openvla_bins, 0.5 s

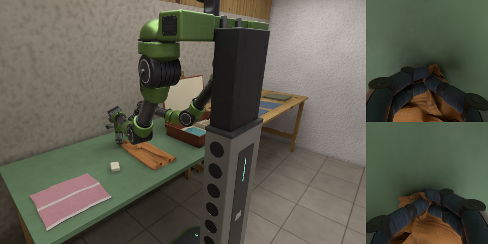R -333 107 1532, -2 93 36, 100 4 -4, 0, tips 0 -6 141, 12 6 144, -12 7 144. L -416 134 1457, -3 93 36, -7 -36 93, 0, tips 0 6 141, 12 -6 144, -12 -5 143. Base. Camera 665, 2 -94 -35

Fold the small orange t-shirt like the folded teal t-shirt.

148 103 97 145 105 136 0 128 128 128 128 128 128 128 128 128 149 103 98 140 141 152 0 128 128 128 128 128 128 128 128 128 128 128 128
